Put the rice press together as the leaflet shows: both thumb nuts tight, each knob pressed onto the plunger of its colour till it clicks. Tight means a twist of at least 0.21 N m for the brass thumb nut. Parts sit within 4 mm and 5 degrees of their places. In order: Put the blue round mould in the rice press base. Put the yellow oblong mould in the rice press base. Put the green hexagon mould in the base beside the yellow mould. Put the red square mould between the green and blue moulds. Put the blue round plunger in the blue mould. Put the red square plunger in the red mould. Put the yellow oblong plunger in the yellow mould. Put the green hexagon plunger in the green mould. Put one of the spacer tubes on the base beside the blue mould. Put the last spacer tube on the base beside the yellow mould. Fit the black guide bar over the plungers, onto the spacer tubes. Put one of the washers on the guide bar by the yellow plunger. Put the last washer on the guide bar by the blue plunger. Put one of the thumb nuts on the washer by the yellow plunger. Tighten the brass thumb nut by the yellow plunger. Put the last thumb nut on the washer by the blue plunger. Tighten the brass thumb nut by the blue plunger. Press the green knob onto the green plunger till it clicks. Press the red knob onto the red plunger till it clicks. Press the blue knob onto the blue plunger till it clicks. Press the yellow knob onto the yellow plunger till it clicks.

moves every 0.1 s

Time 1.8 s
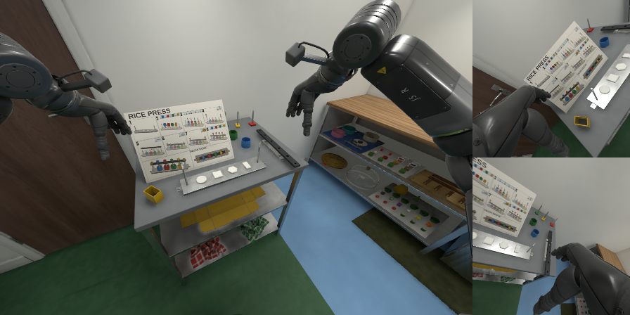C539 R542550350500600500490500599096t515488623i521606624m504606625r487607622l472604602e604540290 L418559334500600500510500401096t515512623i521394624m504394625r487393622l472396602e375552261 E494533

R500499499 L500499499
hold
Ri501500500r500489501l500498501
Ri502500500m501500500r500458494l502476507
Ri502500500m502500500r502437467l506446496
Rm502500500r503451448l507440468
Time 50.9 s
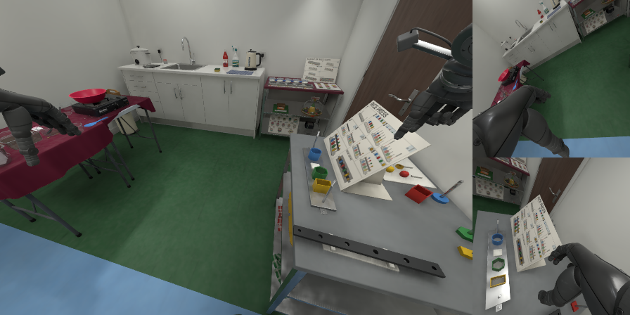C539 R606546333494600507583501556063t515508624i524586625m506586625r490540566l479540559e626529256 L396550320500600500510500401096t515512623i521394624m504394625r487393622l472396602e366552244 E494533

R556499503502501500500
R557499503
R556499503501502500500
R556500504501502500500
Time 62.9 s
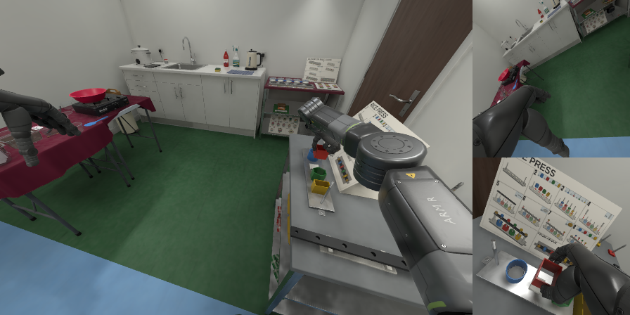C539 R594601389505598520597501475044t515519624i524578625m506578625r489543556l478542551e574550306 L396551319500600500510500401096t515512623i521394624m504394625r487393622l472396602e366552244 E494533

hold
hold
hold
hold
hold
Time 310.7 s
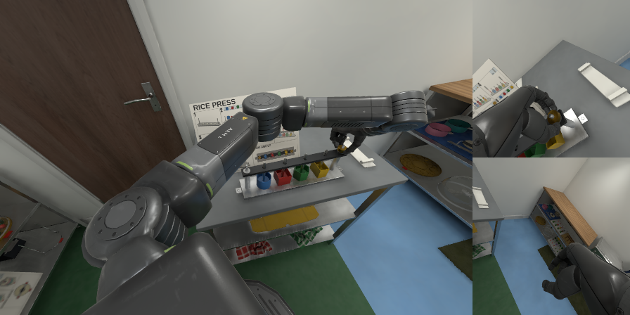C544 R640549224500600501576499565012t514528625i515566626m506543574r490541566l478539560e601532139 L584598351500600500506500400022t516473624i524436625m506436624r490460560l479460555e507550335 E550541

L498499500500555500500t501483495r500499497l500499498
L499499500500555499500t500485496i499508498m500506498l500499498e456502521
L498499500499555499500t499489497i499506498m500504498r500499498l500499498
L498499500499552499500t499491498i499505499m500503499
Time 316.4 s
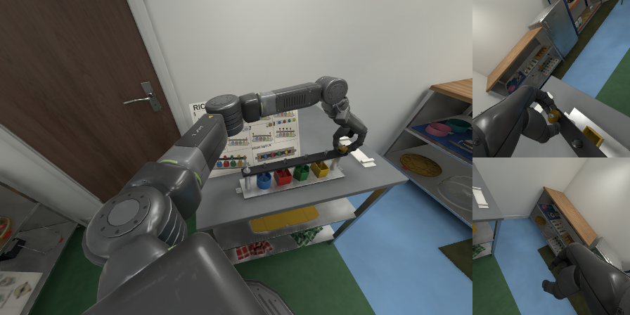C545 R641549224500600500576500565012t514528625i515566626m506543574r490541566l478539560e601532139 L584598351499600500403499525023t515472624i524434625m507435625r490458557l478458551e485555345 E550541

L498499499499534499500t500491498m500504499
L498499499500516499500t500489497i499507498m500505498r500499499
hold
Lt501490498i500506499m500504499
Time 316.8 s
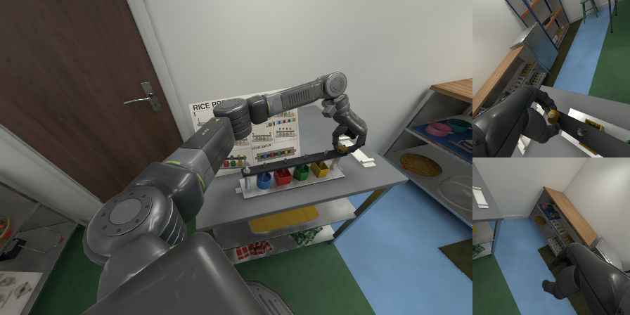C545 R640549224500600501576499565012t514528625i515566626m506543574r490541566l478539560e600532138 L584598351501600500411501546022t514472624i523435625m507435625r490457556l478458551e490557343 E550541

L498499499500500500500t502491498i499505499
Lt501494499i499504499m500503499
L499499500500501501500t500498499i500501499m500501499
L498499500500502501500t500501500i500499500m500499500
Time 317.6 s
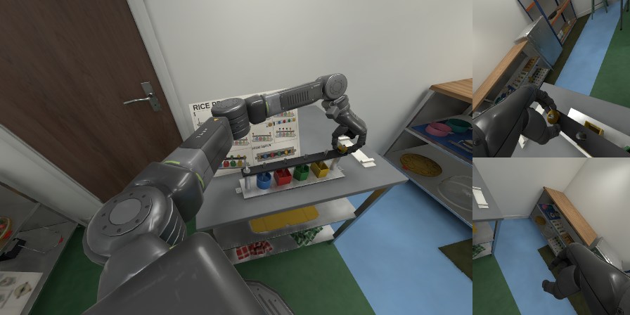C545 R640549224500600501576500565012t514528625i515566626m506543574r490541566l478539560e600532139 L584598351499600500405499531028t514475624i523432625m506432625r490457556l478458551e489557343 E550541

L498498500501458500500m500497500
L498498500500457499500t501502500i500498500m500497500r500500503l500501503
L499499499500456499500i500498500r500502506
L500499499500455499500t501501500r500501503l501503504
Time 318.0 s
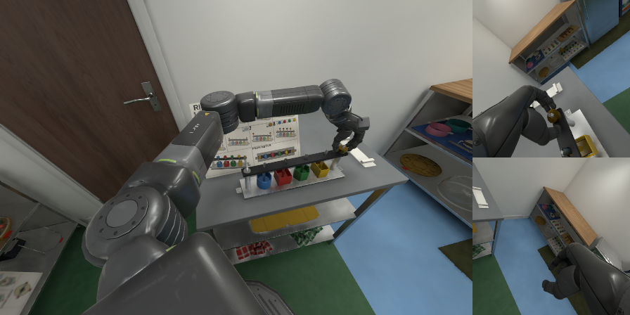C545 R641548224500600501576499565012t514528625i515566626m506543574r490541566l478539560e601532139 L584598351500600500405500470033t515477624i523429625m506429625r490458560l478459554e482553346 E550541

L500498500500455500500r500502505l501502503
L500499500499453500500r500501504l501501503
L500499500500449500500r500501504
L499499500500446500500l500500502
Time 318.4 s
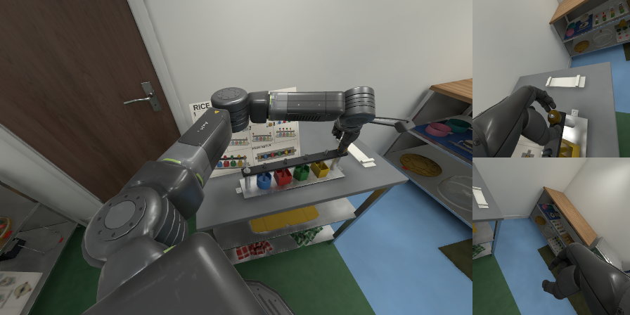C545 R641549224500600500576500565012t514528625i515566626m506543574r490541566l478539560e601532139 L584598351500600500446500416034t515477624i523428625m506429625r490459565l479461558e490550343 E550541

L499499500500445500500r500500502e543495480
L499499499500446501500l500500502
L499499499500445501500
L498499499500446501500
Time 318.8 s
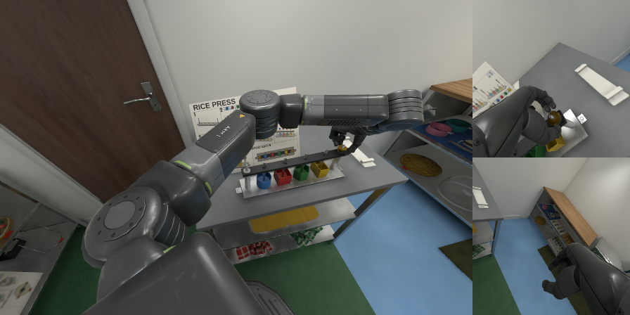C545 R640549224500600500576499565012t514528625i515566626m506543574r490541566l478539560e601532139 L584598352501600500521500402034t515477624i523428625m506429625r490459566l479461560e507550334 E550541

L498500499500447501500i500501500
L497500499500462501500t500496500i500505500m500504500
L497500498500481501500
L497500500500494500500i500505500m500504500
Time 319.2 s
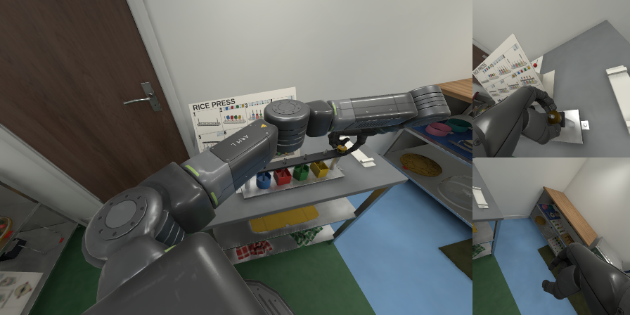C544 R640549224500600501576500565012t514528625i515566626m506543574r490541566l478539560e600532139 L584598351500600501561501421027t515475624i523433625m506432625r490459566l479461560e521552323 E550541

L498500500499498500500t500501500i500501500m500499500
L499499500499498500500t501490498i500504499m500504499r500500498l500499499
L499499500500498500500t502480494i499508497m499508497r500500497l501500497
L499499500500511500500t501485496i499506498m499506498r500500497l501500497e491495509
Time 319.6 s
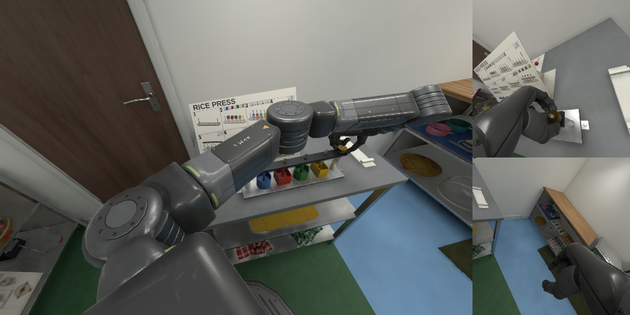C545 R640549224500600501576499565012t514528625i515566626m506543574r490541566l478539560e600532139 L584598351500600500563500422022t515472623i524435625m506435624r490459564l479461558e522552321 E550541

L498499501500530500500t501485496i499507498m500505498r500500497l501500497
L497498501500543500500t501483495i499509497m500507497r500500497l501500497
L498499501500549499500t502481494i499510497m500508497r500500497
L498499501500553500500t502479493m500508497r500500497l500500498e455496531
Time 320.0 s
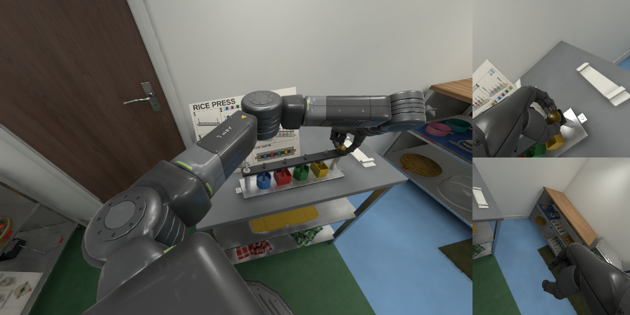C545 R640548224500600501576499565012t514528625i515566626m506543574r490541566l478539560e600532139 L584598351500600500505500400021t516472624i524436624m506435624r490460560l480461554e509550333 E550541

L498498501500554500500t502475491i498512496m500511496r500500497l500500498
L498498501499554500500l500499498
L498499500499554499500t501477492i498512497m500510497r500499498e457503519
L498498500500553499500t500479493i499511497m500509497l500499499
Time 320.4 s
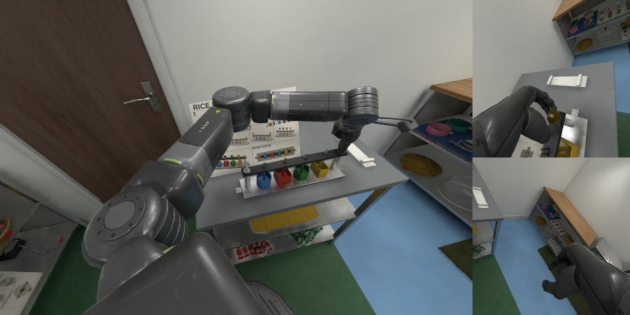C545 R640548224500600501576499565012t514528625i515566626m506543574r490541566l478539560e601532139 L584598351499600500434499425021t516471623i524435625m506435624r491459558l479460552e491550343 E550541

L498498500500551499500t500482495i499510498m500508498l500499499
L499499500500549499500t499486496i499508498m500506498r499499499e481504506
L499499500500546499500t499489497i499506498m500505498l500499499
L499499500500544499500t499493498i499504499m500504499r499499499
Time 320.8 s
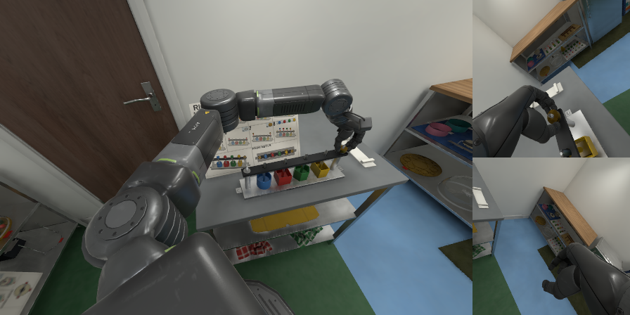C545 R641548224500600501576499565012t514528625i515566626m506543574r490541566l478539560e601532139 L584598351499600501401500483022t515471624i524435625m506434625r490458557l478459551e482552346 E550541

L499499500499544500500t499495499i499503499m500503499r500499499
L499499500499545500500t499494499i499504499
L499499500500541499500t500491498i499506498m500505498
L499499500500526499500t500490497
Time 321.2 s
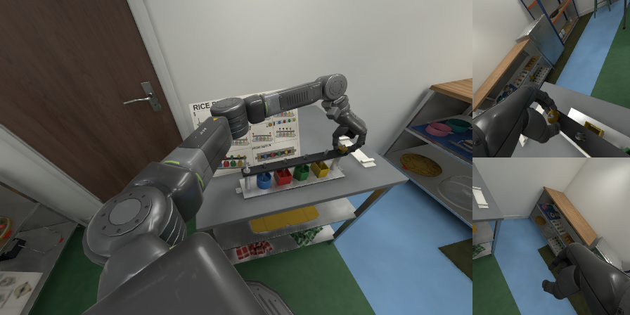C545 R640549224500600500576500565012t514528625i515566626m506543574r490541566l478539560e601532139 L584598351500600500409500541022t515472624i524435625m506435625r490457556l478458551e488557343 E550541

Lt500492498i499505499m500504499
Lt499493498i499503499m500503499
Lt499491498i499504499
Lt499490498i499505499m500504499
Lt500495499i500503499m500502499
L499499500500502500500t500501500i501500500m500500501
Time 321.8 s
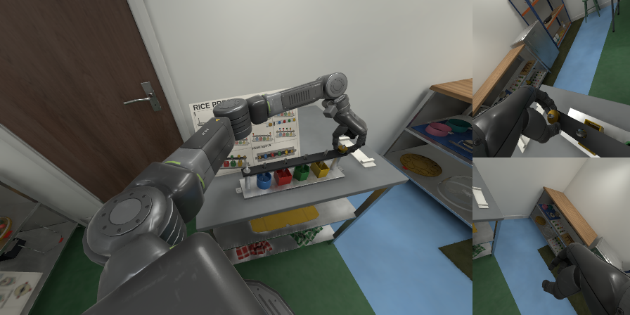C545 R640548224500600501576499565012t514528625i515566626m506543574r490541566l478539560e601532139 L584598351500600500410500544023t515472624i523435625m506434625r490457556l478458551e491557343 E550541

Li500499500m500499500
L498499500500502500500t500502500i500498500m500498500
L498499500500491500500t500502500i499497500m500497500
L499499500500472500500t500503500i500497500m500497500
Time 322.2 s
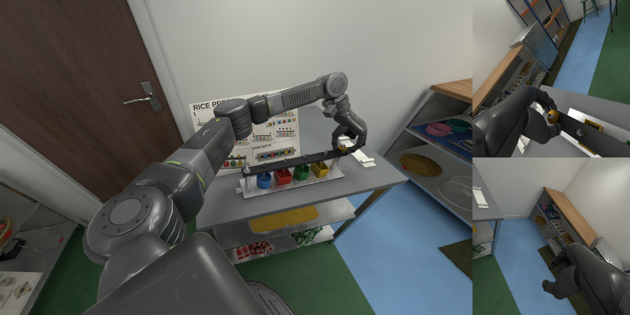C545 R640549224500600501576500565012t514528625i515566626m506543574r490541566l478539560e600532139 L584598351499600500409500542027t516475624i524433625m507432625r490457556l478458551e490558343 E550541

L498498500500459500500i500497500m500497500r500500501l500500501
L498498500500457499500t500502500i500497500r500500503l500501503
L499499499500457499500m500498500r500501503l501503504
L500499499500455500500r500502507l501502505
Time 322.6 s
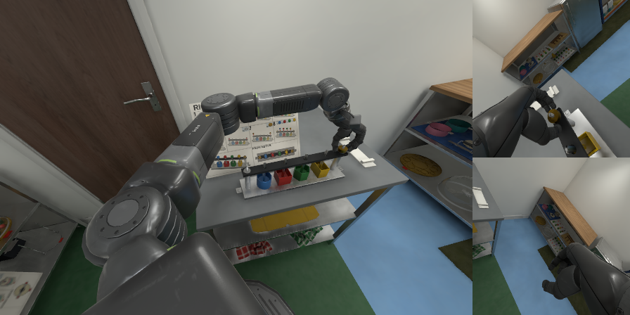C545 R640548224500600501576499565012t514528625i515566626m506543574r490541566l478539560e601532139 L584598351500600500401500483033t516477624i523429625m507429625r490458559l478460554e482554346 E550541

L500499499500454500500t499501500l500501503
L499499500500452500500r500500504l500500502
L499499500500448500500r500500502l500500502
L499498500500446500500r500500502
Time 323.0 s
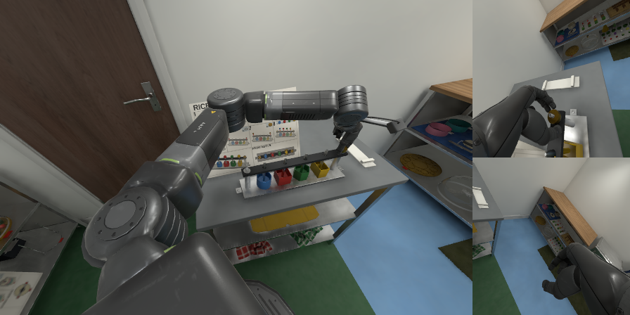C545 R641548224500600500576500565012t514528625i515566626m506543574r490541566l478539560e601532139 L584598351500600499435500424034t515478624i523429625m507428625r490459564l478461557e489551344 E550541

L499499500500445500500l501500502
L499499500500445501500e546497476
L499500499500445501500l500500501
L499499499500446501500
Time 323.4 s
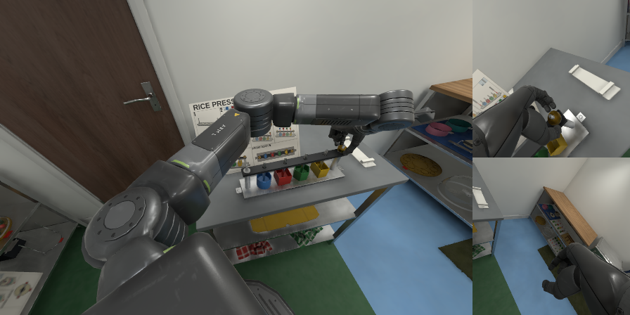C545 R640548224500600500576500565012t514528625i515566626m506543574r490541566l478539560e601532139 L584598352501600500507500400035t515478624i523429625m507428625r490460566l479461559e506550335 E550541

L498500499500447501500
L497500499500455501500t500497500i500503500m500504500
L497500498500473501500t500491500i500508500m500509500
L498500499500489501500t501495499i500502500m500502499
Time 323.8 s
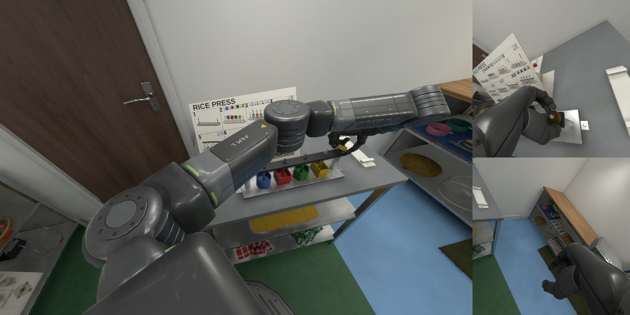C545 R640549224500600501576500565012t514528625i515566626m506543574r490541566l478539560e600532139 L584598351500600500563500422027t515475624i523432625m507432625r490460566l478461559e521552322 E550541

Lt502482495i499508498m499508497r500500498l501499498
L498499500499498500500t503470488i498513495m499513494r500500497
L498499501500498500500t504465485i498517494m499516493r500500497l501500497
L498499501500503500500m500514494r500500497l500500498
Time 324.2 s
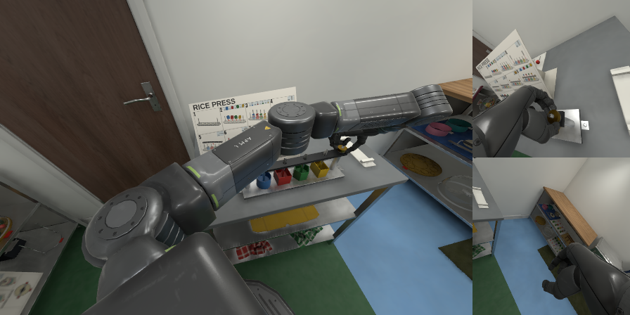C545 R640548224500600501576499565012t514528625i515566626m506543574r490541566l478539560e600532139 L584598351500600500566500425021t515471623i523434624m506436624r490459564l479460558e523552320 E550541

L498499501500519500500t505465485i498517494m500515494r500500497l500500498e484496517
L498499501500534500500r500500497l500500498
L498499501500544499500r500500497l501499498
L498499502499550499500l501499498
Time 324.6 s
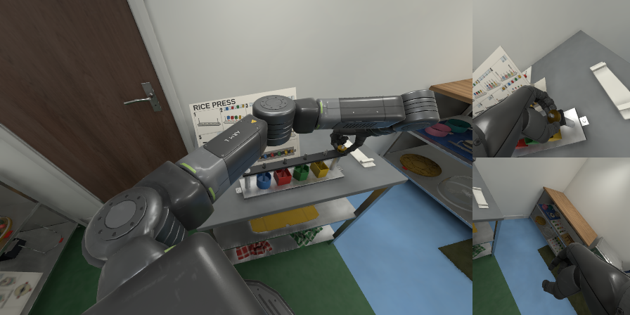C544 R640549224500600501576499565012t514528625i515566626m506543574r490541566l478539560e601532139 L584598351500600500531500405020t515470624i523435624m506436624r490460560l479460554e513551331 E550541

L499499501499552500500t504465484m499514494r500499497l500499498e456496530
L499499501500554500500
L500499500500554500500
L500499500500554499500t499465484i498518494m501511495r499499499l500499499e460503518
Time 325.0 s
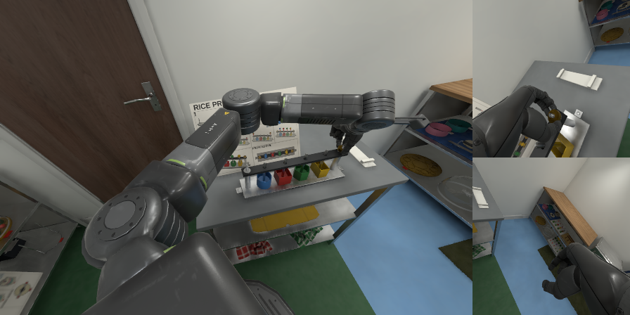C545 R641548224500600501576499565012t514528625i515566626m506543574r490541566l478539560e601532139 L584598351499600500458499409019t520470624i523434624m505438624r490459557l479459552e495551341 E550541

L499499500500553499500
L499499499500553499500t497465484r500499499l500499499
L500499499500551499500t495466485r500499499e480503506
L501499498499548499500
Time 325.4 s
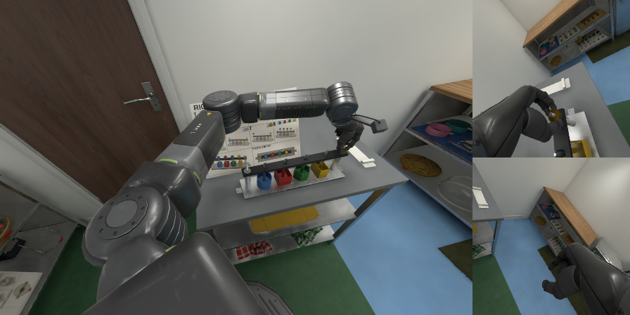C545 R641549224500600500576500565012t514528625i515566626m506543574r490541566l478539560e601532139 L584598352499600500408499461018t524469623i523433625m505439623r490458556l478458551e483553345 E550541

L501498497500540499500t490467484i498520493
L500498496500524499500t487469485i498520493
L499498497500510499500t485470486i498518494
Lt485470486i498516494m500510495
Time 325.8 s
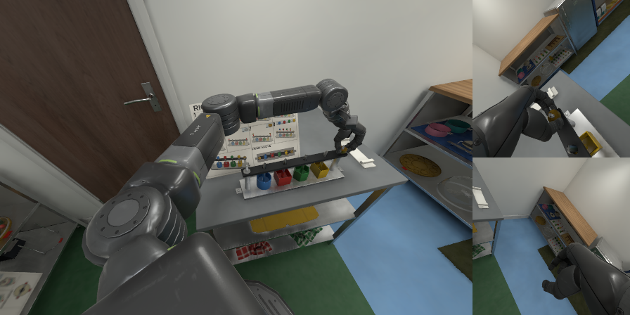C544 R641549224500600500576500565012t514528625i515566626m506543574r490541566l478539560e601532139 L584599352500600500400500497017t525468623i523435625m506438624r490457556l478458551e483555345 E550541

Lt484471487i498515495
Lt484471487
L499499500500511500500t484471486
L499499500500525500500m501512495
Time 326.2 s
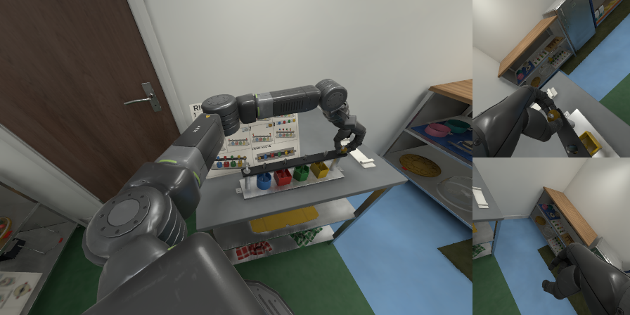C544 R641549224500600501576499565012t514528625i515566626m506543574r490541566l478539560e601532139 L584599351500600500400500501017t524468623i523435625m505437624r490457556l478458551e483556345 E550541

L499499500500525500500
hold
hold
Lt486472487i500506498m500514494
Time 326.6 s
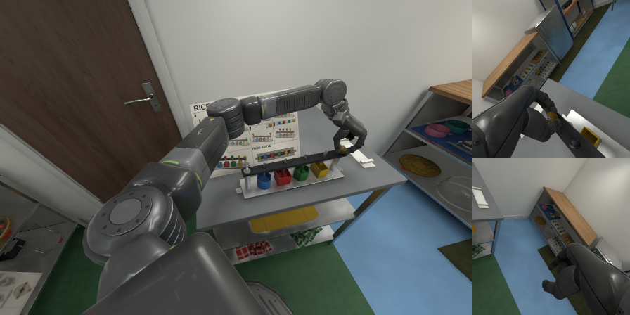C544 R641549224500600501576499565012t514528625i515566626m506543574r490541566l478539560e601532139 L585599350500600499403500523014t520467623i523441623m507435624r490457556l478458551e486558345 E550541

Lt487474488
Lt493482493i500503499m499510496
L499498506501501500500t497496499i499501500m499503499
L499498506501502500500t500501500i499499500m499500500
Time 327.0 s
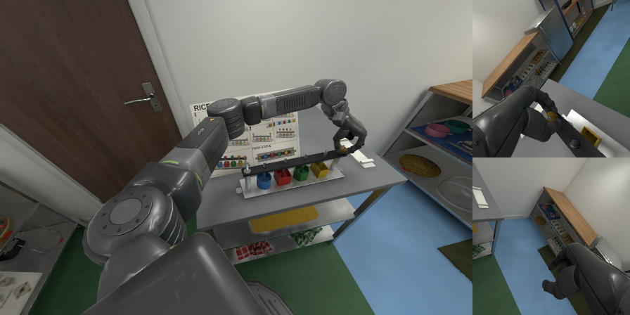C544 R641549224500600501576499565012t514528625i515566626m506543574r490541566l478539560e601532139 L585599350500600499403500523015t521467623i524441623m507435625r490457556l478458551e486558345 E550541

L499499506501503500500t499501500i499499500m500499500
L499499505500502500500t498501500i500498500m500498500
L498499504500502500500t496502500i500498500m500497500
L498499504500496500500t494507500i500493500m500495500r500501502l500501501
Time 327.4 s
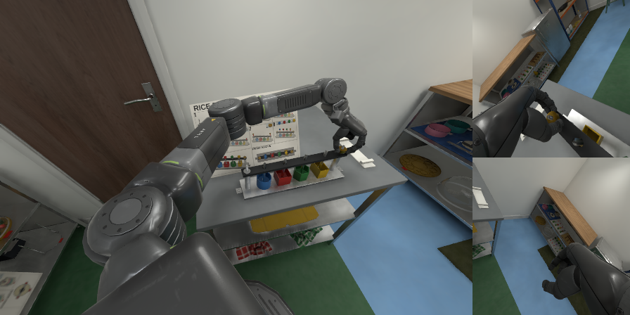C544 R641549224500600501576499565012t514528625i515566626m506543574r490541566l478539560e601532139 L585599351500600500404500528021t524470623i523437624m507432625r490457556l478458551e487558344 E550541

L498499503500479500500t491509500i500491501r500503503l501502505e489491505
L498499502500464500500t491508500i500490501r500502506l500501503
L498499500500458500500t496503500i500495501r500501504l501501505
L499498499500457500500t500500501i500500501l500501504e499495500
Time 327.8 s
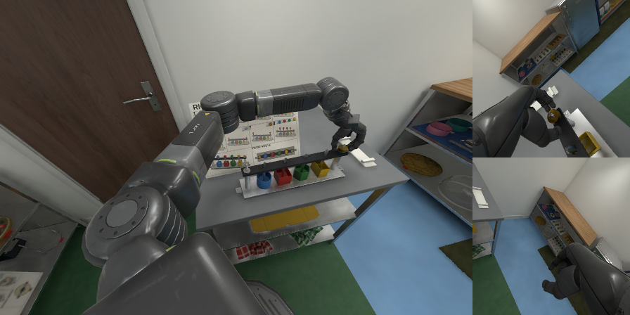C545 R640548224500600501576499565012t514528625i515566626m506543574r490541566l478539560e601532138 L584598351500600500401500486037t514480624i523426625m507428625r490460561l478460555e482552345 E550541

L499499499500455500500r500500502
L500499500500453500500r500500502
L500499500501452500500r500500502l501500501
L499499500501451500500r500500502
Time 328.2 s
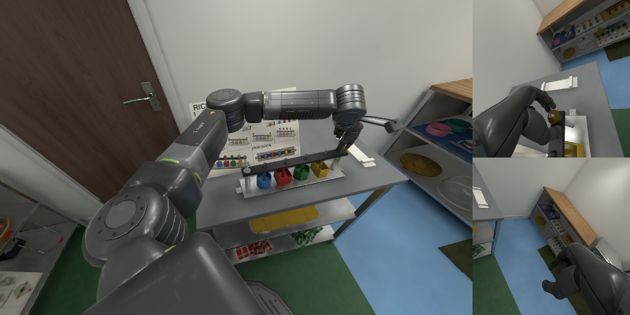C545 R641548224500600501576499565012t514528625i515566626m506543574r490541566l478539560e601532139 L584598351500600500430500428035t515478624i523428626m507428625r490460564l478461559e488551344 E550541

L499499499500451500500r500500502
L499499500500453500500t500498500i501503500m500501501l500500501e540493481
L498499499500466501500t500495500i501506500m500506501
L498499500500484501500t500495500i500506500m500510500
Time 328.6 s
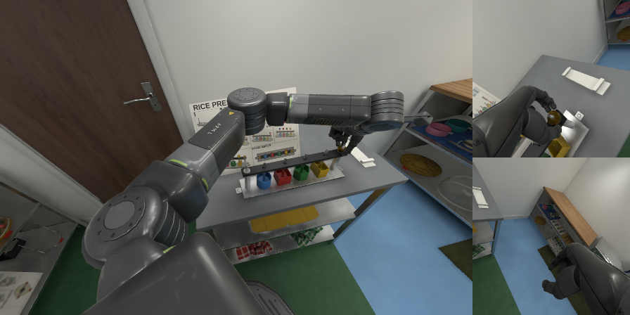C544 R640549224500600501576499565012t514528625i515566626m506543574r490541566l478539560e600532139 L584598351501600500485500401031t515476625i524431626m507430626r490460566l479461560e501550338 E550541

L498500500500494501500t500495500i500506500m500506500
Lt500495500i500502500m500501500
L498499499500498500500t501489497i499506498m499505498l500500499
Lt502476491i498513495m499513494r500500497l500500497
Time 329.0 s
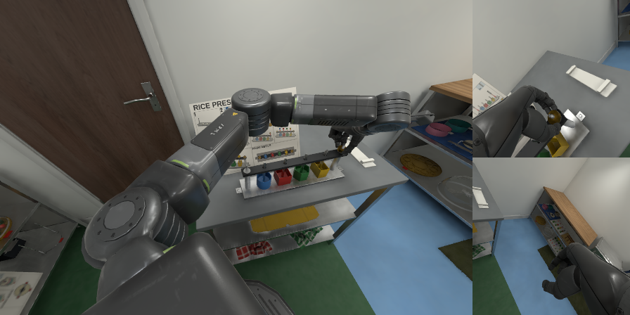C545 R640549224500600500576500565012t514528625i515566626m506543574r490541566l478539560e601532139 L584598351500600500491500400023t515473625i524434626m506435626r490460566l479461560e503550337 E550541

L499499500500513500500t502476491i498514495m499513494l501500497e489497506
L499499500500532500500t502475491i498516495m500513494r500500497
L499498500500544500500t503471489i497517494m500514494r500500497l501499498
L499498500499545500500t500467486i497519493m500515493l501500498
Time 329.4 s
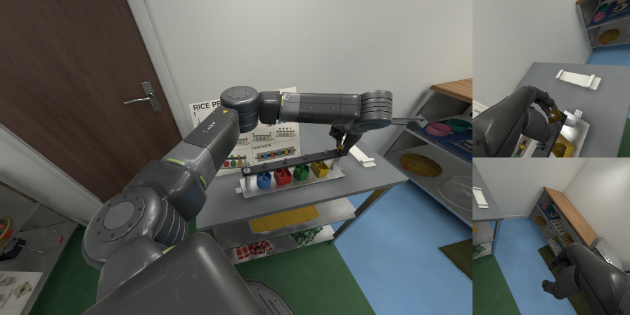C545 R640548224500600501576499565012t514528625i515566626m506543574r490541566l478539560e601532139 L584598351499600500456500410019t521471624i525435625m505439624r490460562l479460556e494549341 E550541

L500498499500531499500t496465485i496521493m500514494r500500497l500500498e478501509
L501498498500514499500t491468486i497520493m500512495r500500497l500500498
Lt488470487i497519493m500510495l500500498
Lt487474489i498516494m501510495r500499498l500499498
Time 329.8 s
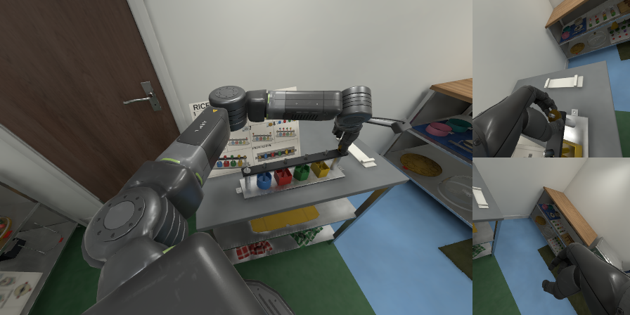C545 R640548224500600500576500565012t514528625i515566626m506543574r490541566l478539560e601532139 L584598351500600500433500426017t525470624i524436625m505439624r490460559l479460553e488550343 E550541

Lt486477491i498514495m501508496l500499498
L499498499500506500500t485480493i498513496m501508497
L499498499500519500500t485481493i499512496m501507497r499499499l500499499
L498499500500525500500m501508497l500499499
